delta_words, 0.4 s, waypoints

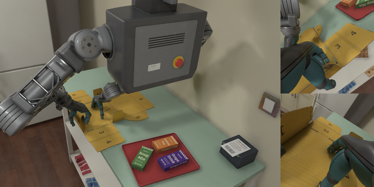R -207 849 1134, -12 99 -3, -55 -5 83, 96, tips 14 -13 122, 21 103 125, 4 104 125, -12 104 122. L -272 813 985, -5 100 -2, -90 -5 -42, 50, tips 15 -14 124, 21 -79 125, 4 -79 125, -12 -81 121. Base. Camera 865, 2 53 85, 100 -5 0

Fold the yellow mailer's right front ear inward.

R right 9 down 20 near 4 tipnear 1 cw 1 tipright 1 close 10t504508502i500500500m498482503r500500500 L right 3 up 20 tipaway 0 open 6t500506500i500494500m500494500r499494501 B500500500
